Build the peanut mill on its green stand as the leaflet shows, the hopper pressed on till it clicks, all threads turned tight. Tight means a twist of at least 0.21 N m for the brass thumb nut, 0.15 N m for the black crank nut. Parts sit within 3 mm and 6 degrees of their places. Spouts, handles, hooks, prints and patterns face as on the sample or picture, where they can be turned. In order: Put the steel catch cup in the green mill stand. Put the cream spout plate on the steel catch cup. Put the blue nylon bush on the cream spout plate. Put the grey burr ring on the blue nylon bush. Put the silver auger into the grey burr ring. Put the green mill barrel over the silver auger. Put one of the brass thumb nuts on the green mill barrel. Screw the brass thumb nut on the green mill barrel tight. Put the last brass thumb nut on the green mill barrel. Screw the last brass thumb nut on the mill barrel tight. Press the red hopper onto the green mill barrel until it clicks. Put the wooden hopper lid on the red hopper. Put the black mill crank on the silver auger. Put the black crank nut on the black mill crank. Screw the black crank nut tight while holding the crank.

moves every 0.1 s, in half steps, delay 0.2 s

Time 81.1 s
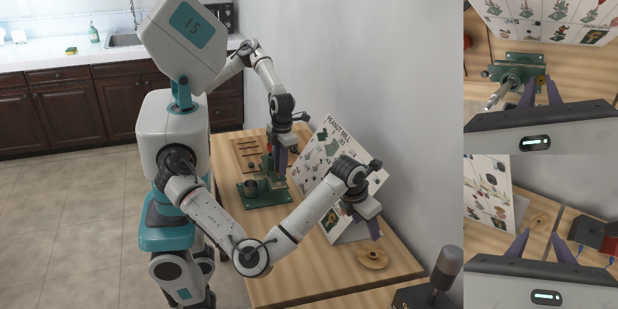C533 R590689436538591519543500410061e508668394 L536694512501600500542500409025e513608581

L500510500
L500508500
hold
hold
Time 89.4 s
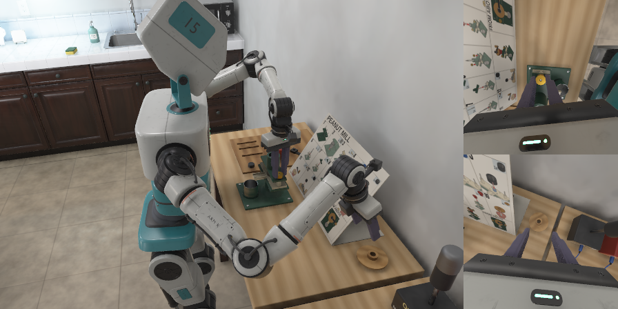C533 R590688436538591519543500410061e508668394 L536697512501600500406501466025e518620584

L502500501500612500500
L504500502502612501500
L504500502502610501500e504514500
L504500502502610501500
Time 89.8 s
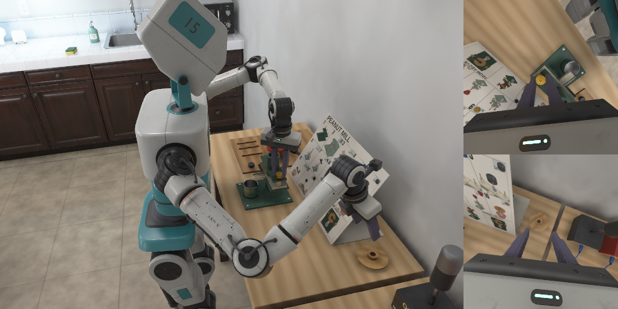C533 R590689436538591519543500410061e508668394 L536697512501600500412500547025e520625585

L504500502502610501500
L504500502502610501500
L504500500502610501500
L504500500502610501500
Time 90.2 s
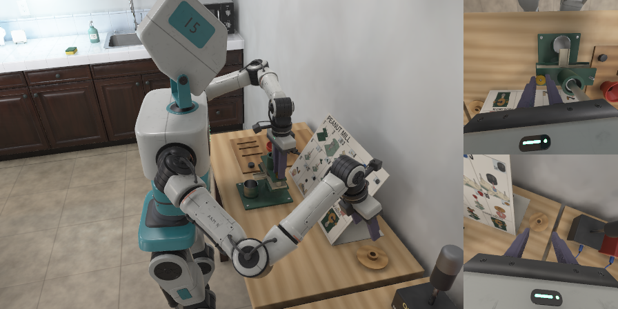C533 R590688436538591519543500410061e508668394 L536697512500600500475500597025e521629586

L504500500502610501500e502506496
L504500500501610498500
L504500500501604498514
L504500500500572500500
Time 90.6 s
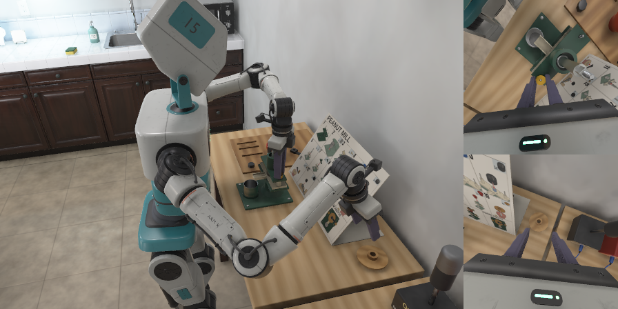C533 R590689436538591518543500410061e508668394 L536697512500600501555500584025e522632585

L503500499501536498500
L503500499501512498500
hold
hold
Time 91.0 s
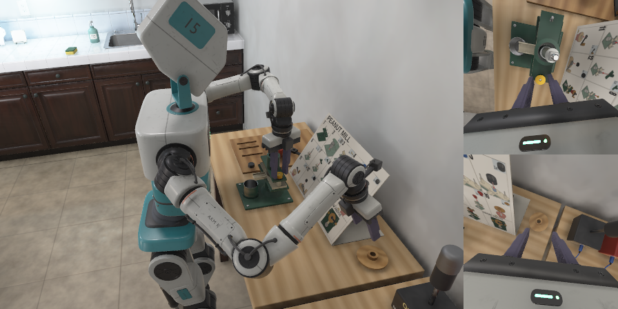C533 R590689436538591518543500410061e508668394 L536697512501600501586499551039e522634585

hold
hold
L500500500500454500500
L500500500498408499500
L500500500498390499500
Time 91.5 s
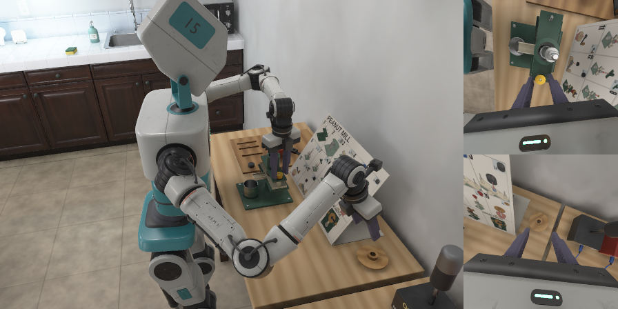C533 R590689436538591519543500410061e508668394 L536697512501600501584499555039e522634585

L500500500500390500500e496480498
L500500500500390500500
L500500500500388500500
L500500500498388499500
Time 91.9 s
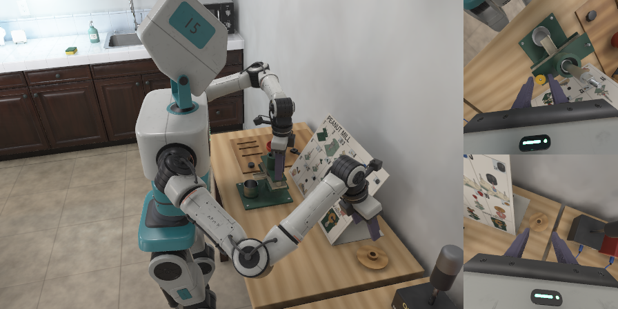C533 R590689436538591519543500410061e508668394 L536697512501600501518499598039e521631585

L500500500498390499500
L500498500500390500500
L500500500500388500500e494478498
L500500500498388499500
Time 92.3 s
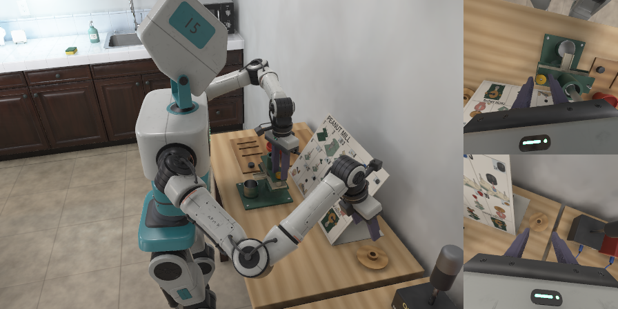C533 R590689436538591519543500410061e508668394 L536697512500600500439500579039e521628585

L500500500499390497500
L500500500500390500500
L500500500500390500500
L500500500500390500500e491472496
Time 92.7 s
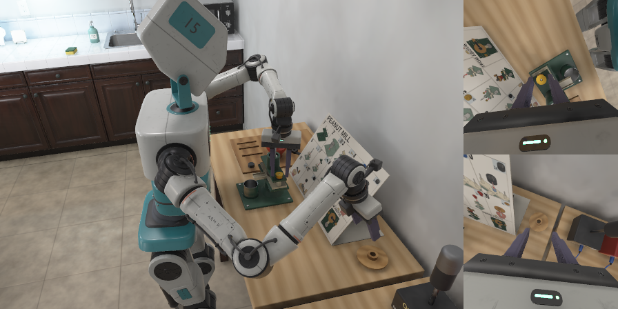C533 R590689436538591518543500410061e508668394 L536697512500600501400500497039e519623585

L498498499498388499500
L500498500499388497500
L500500500500390500500
L500500500500390500500
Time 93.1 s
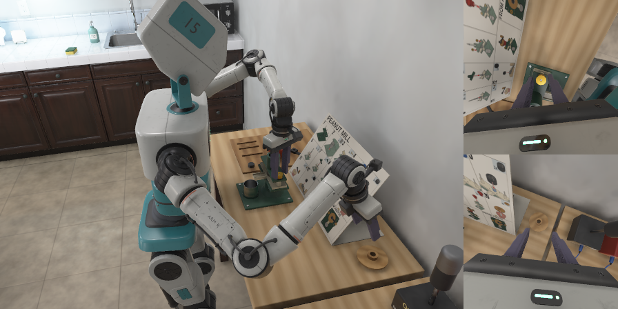C533 R590689436538591519543500410061e508668394 L536697512500600500428501431039e518618584

L500500500501390498500
L500500500500390500500
L500500500498388499500
L500500500498388499500e484466487
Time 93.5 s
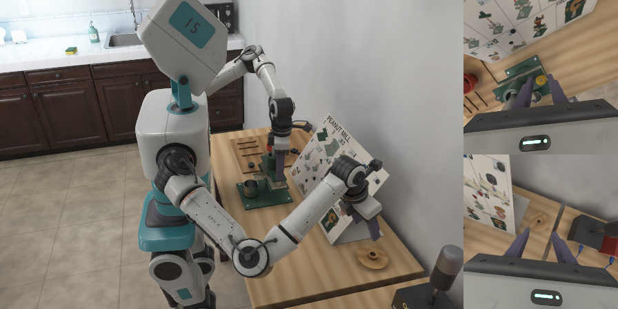C533 R590689436538591518543500410061e508668394 L536697512500600501502501400039e516614582

L500500500500390500500
L500498500500390500500
L500498500501396498461
L500500500500428500500
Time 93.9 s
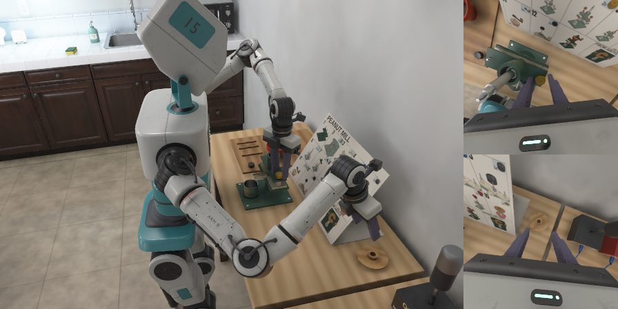C533 R590689436538591519543500410061e508668394 L536697512500600500576500435039e513607580

L500500500500464500500
hold
hold
hold
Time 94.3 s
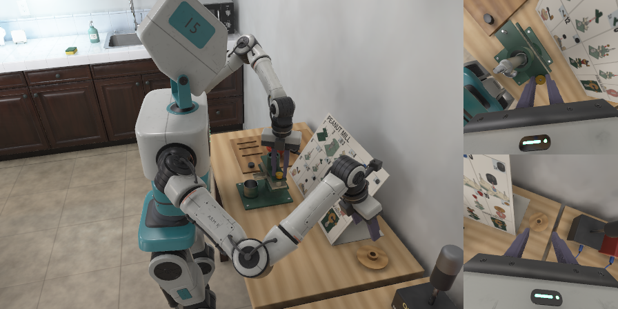C533 R590689436538591519543500410061e508668394 L536697512500600501597500475025e511603577

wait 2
L503500499500546500500
L503500499500592500500
L503500499500610500500
L503500499500612500500
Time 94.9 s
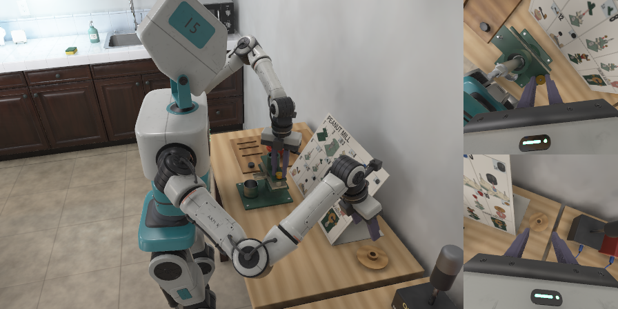C533 R590688436538591519543500410061e508668394 L536697512500600501589500454025e511604578

L503500499500612500500
L503500499500612500500
L503500499502612501500
L502500501502612501500e510524506
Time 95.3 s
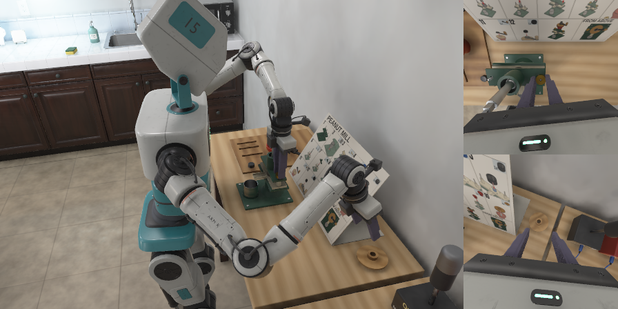C533 R590688436538591519543500410061e508668394 L536697512501600501526500403025e515611581

L502500501500612500500
L502500501500612500500
L502500501500612500500
L502500501502612501500
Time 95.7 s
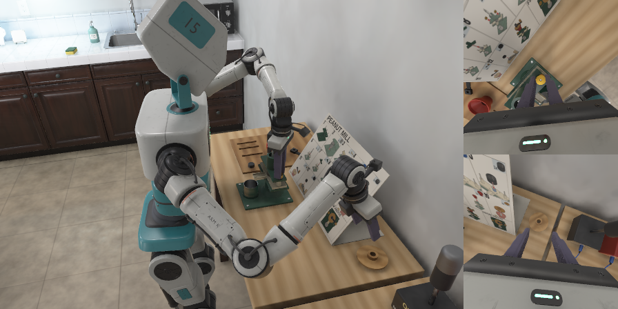C533 R590689436538591519543500410061e508668394 L536697512501600500437501422025e518618584

L502500501502612501500e506516502
L502500501502612501500
L502500501502610501500
L502500501501610503500
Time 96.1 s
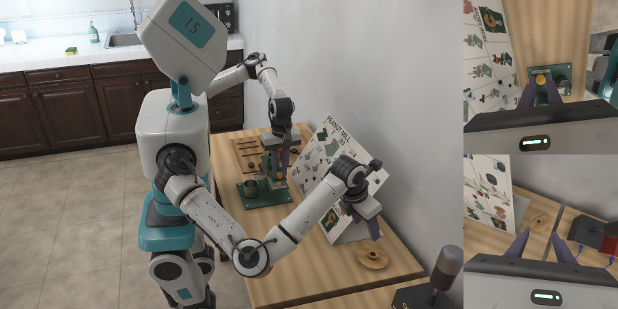C533 R590689436538591519543500410061e508668394 L536697512501600501401501485025e519621584

L502500501501612503500
L502500501500612500500
L504500502502610501500e504514502
L504500502502610501500
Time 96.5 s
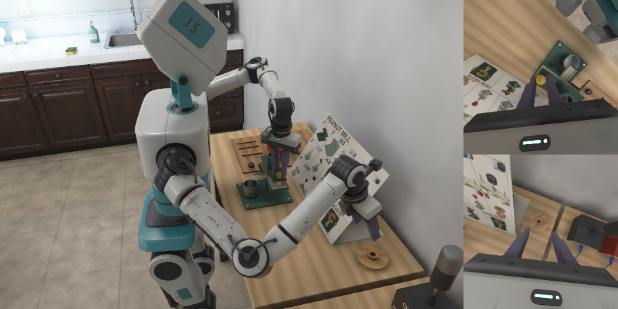C533 R590688436538591519543500410061e508668394 L536697512501600500423500563025e520626585

L504500500502610501500
L504500500502612501500
L504500500502612501500
L504500500500610500500e502510501
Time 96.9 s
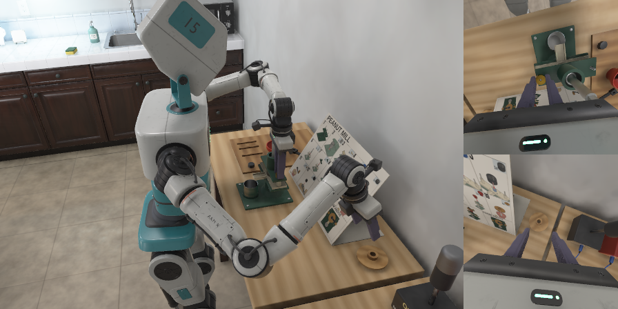C533 R590688436538591519543500410061e508668394 L536697512500600500495500600025e521630586

L504500500500610500500
L503500499500604500514
L503500499500572500500
L503500499500536500500
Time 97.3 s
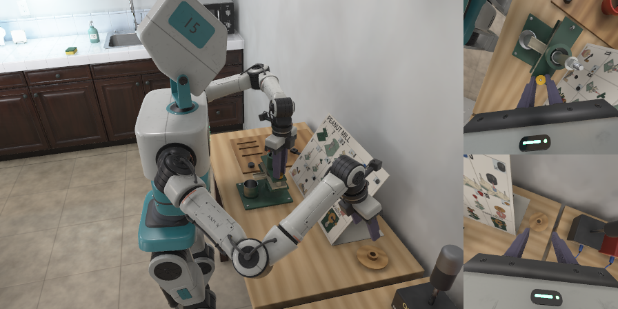C533 R590689436538591519543500410061e508668394 L536697512500600501570500571025e522633585

hold
L500502500500502500500
hold
hold
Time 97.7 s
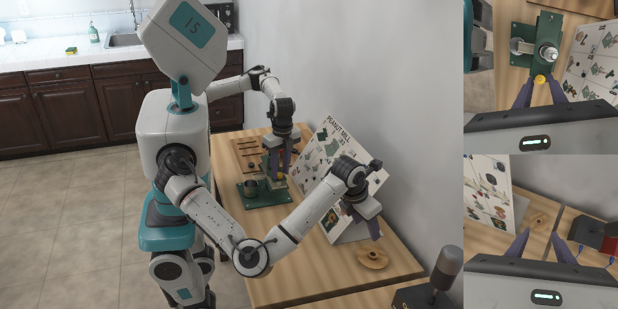C533 R590689436538591519543500410061e508668394 L536697512500600501586499551039e522634585

L500500500500500500500
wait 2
L500500500500454500500
L500500500500408500500
L500498500498390499500e496480500
L500498500499390497500
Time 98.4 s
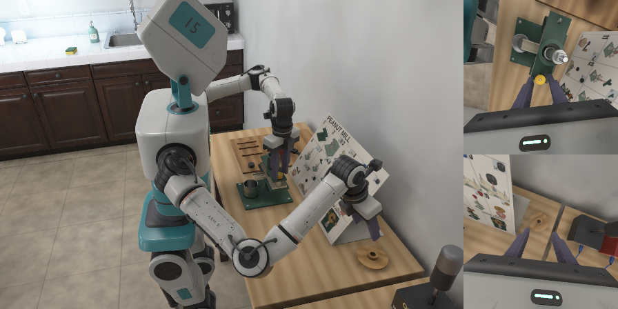C533 R590689436538591519543500410061e508668394 L536697512500600501571499570039e522634585

L500500500500390500500
L500500500500388500500
L500500500500388500500
L498500499498390499500
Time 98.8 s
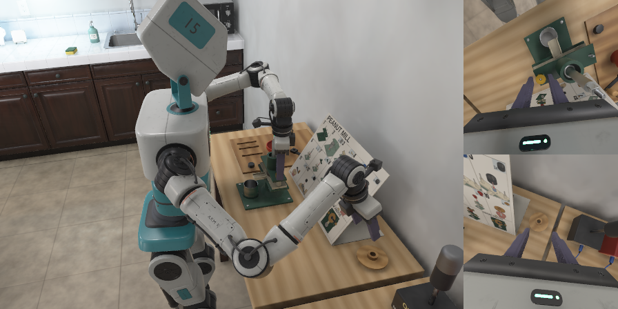C533 R590689436538591518543500410061e508668394 L536697512500600501497499600039e521631585

L500500500498390499500e496480500
L500500500500388500500
L500500500500388500500
L500500500498390499500
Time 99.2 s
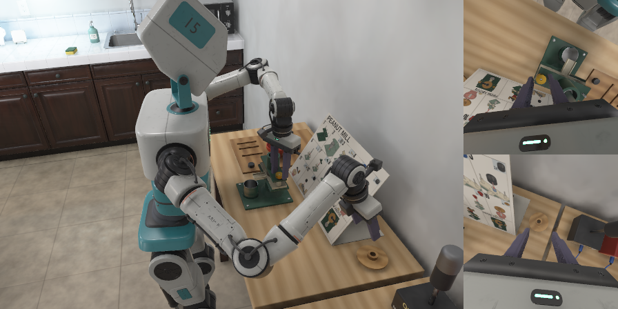C533 R590688436538591519543500410061e508668394 L536697512500600501423500564039e521627585

L500500500498390499500
L500498500500388500500e491474494
L500498500501388498500
L500500500501390498500
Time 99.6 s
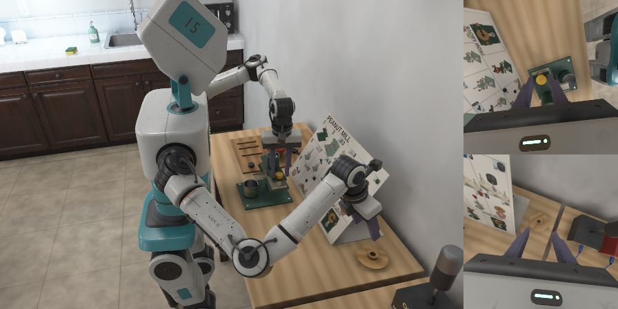C533 R590689436538591518543500410061e508668394 L536697512500600500401500486039e520624585

L500500500498390499500
L500500500498390499500
L500500500500390500500
L498500499500390500500e489470489
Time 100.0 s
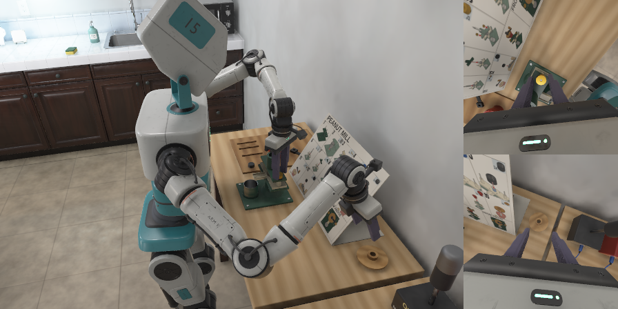C533 R590689436538591518543500410061e508668394 L536697512501600500453501412039e517617584

L500500500501388498500
L500500500500388500500
L500500500498390499500
L502498501499390497500
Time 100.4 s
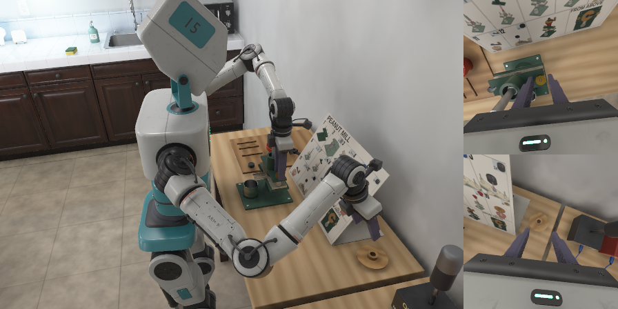C533 R590689436538591519543500410061e508668394 L536697512500600501524501403039e516612582

L500500500500390500500
L498500499500396500461e483468482
L500500500500428500500
L500500500500464500500
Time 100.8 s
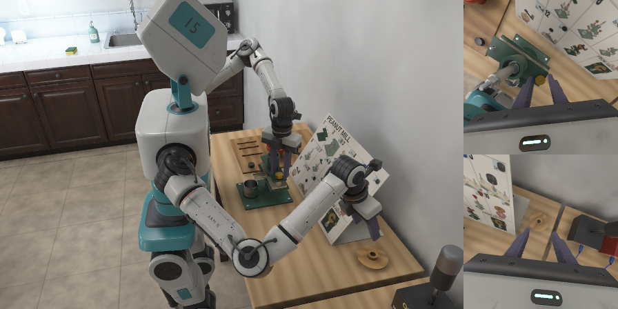C533 R590689436538591519543500410061e508668394 L536697512500600500588500452039e513607579

hold
hold
hold
hold
